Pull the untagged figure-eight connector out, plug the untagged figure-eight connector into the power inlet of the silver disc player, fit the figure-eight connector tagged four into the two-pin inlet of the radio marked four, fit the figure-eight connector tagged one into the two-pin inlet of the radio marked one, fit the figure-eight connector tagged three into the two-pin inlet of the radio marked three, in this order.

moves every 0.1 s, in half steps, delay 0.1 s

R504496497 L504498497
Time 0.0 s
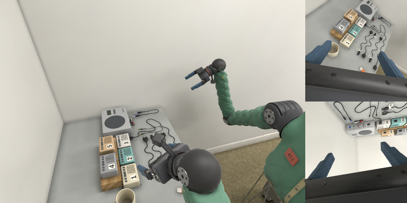C533 R558637511416554493517515403110e655721523 L501613343459562567580488559110e560668226

R503494499 L504494497
R503488499e500492500 L503490499e497496505
R502482496e500484500 L501482498e498488504
R502474496e500476500 L502474496e498480504
R504466497e500470500 L504468497e498474504
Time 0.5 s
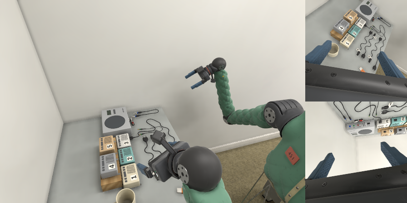C533 R558634511416554493517514403110e655718523 L501610343459563567580488559110e559665226

R503458499e500462500 L503460499e498466504
R503454499e499456502 L503454499e497460505
R503448499e497452505 L504448497e496458504
R504446497e496450509 L504446497e495456506
R504450497e497454505 L502450496e496458504
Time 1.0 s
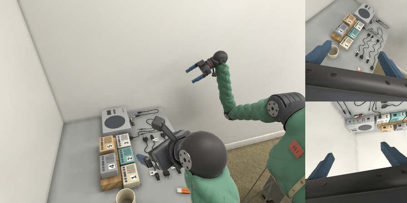C533 R558621511416555493517515403110e654705524 L501598343459562567580488559110e559653226

R504458497e500460500 L504458497e498464504
R501458498e500460500 L504460497e498466504
R501456498e500458500 L503458499e497464505
R504454497e500458500 L503454499e497460505
R504454497e500458500 L504454497e498460504
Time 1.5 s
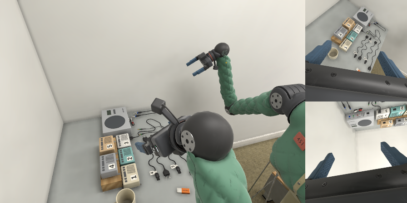C533 R558610511416555493517514403110e654694524 L501587343459563567580488559110e559642226

R503454499e499456502 L504454497e498460504
R503456499e500458500 L502458496e498464504
R504454497e499456502 L502456496e497462505
R502456496e500458500 L504456497e497462505
R502458496e501460498 L504458497e498464504
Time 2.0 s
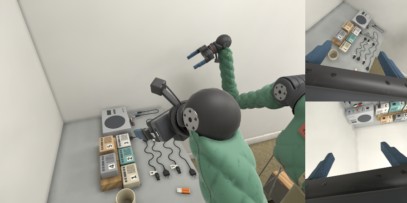C533 R558598511416555493517514403110e654683524 L501575343459563567580488559110e559630226

R504454497e500456500 L504454497e498460504
R504456497e502458501 L504456497e498462504
R503454499e499456502 L503454499e497462505
R503456499e500458500 L503456499e497462505
R504454497e499456502 L504456497e498462504
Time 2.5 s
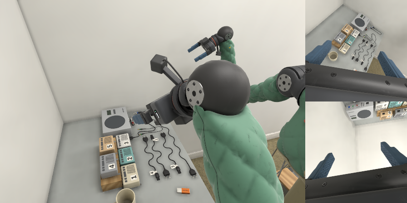C533 R558587511416555493517514403110e654671524 L501563343459563567580488559110e559619226

R504456497e500458500 L504458497e498464504
R504454497e500458500 L502456496e497462505
R504454497e500456500 L502454496e497460505
R504450497e498454504 L504452497e497458505
R504452497e498454504 L504454497e497460505
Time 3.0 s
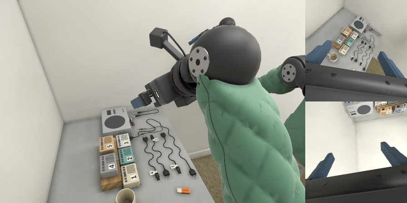C533 R558575511416554493517515403110e654659524 L501552343459563567580488559110e559607226

R503458499e500460500 L504458497e497464505
R501458498e500458500 L504456497e497462505
R502456496e500456500 L504456497e497460505
R504452497e499454502 L504454497e497460505
R504452497e499454502 L504454497e497460505
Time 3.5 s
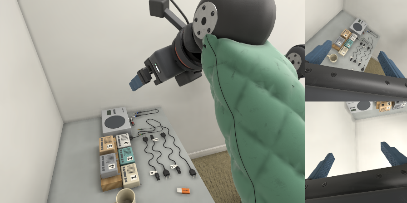C533 R558564511416555493517514403110e654648524 L501541343459563567580488559110e559596226

R504452497e499454502 L504452497e497458505
R504458497e501460498 L504458497e498464504
R504464497e503466495 L504464497e500468504
R504470497e503472495 L504472497e501474503
R504480497e503480499 L502482496e500486504
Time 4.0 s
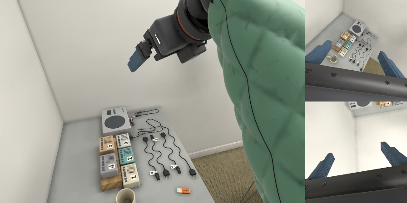C533 R558554511416554493517514403110e655638522 L501531343459563567580488559110e560585226

R504486497e501488503 L502488496e497494505
hold
hold
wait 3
R502496496
R497496492497498501500
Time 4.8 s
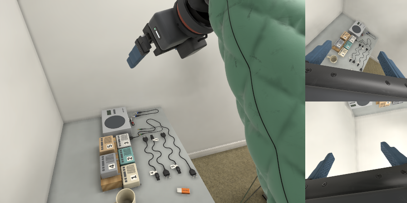C533 R558553511416554493517514403110e655637523 L501529343459563567580488559110e560584226

R490496484494494504500e497500501
R483494476493492505500e497500501
R478494469489490508500e496500498
R472494462485486508500e496502498
R468494453480484508500e494502499
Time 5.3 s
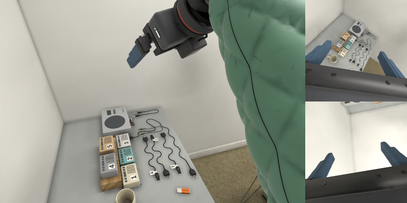C533 R553553505415550483524508403110e655638522 L501529343459563567580488559110e560584226

R464492446475482510500e493504496
R462490441470482512500e494506495
R461488436467480513500e494506495
R461486431463478511500e492506494
R463482430457478510500e490508493
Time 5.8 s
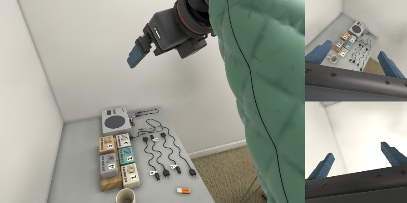C533 R542551490416535457540486410110e653639521 L501529343459563567580488559110e560584226

R463480430451478509500e489510490
R462478432445478506500e489510490
R462476437442480505500e489510490
R463476444436480502500e489512490
R462478454434482498500e487512489
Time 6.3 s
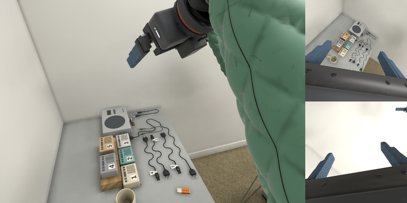C533 R531546472427503432557449436110e652641518 L501530343459563567580488559110e560584226

R458480463429484494500e487512487
R454486475427486490500e487512487
R451494487427488486500e487512487
R444506496424492482500e485514486
R437520505424494478500e485514486
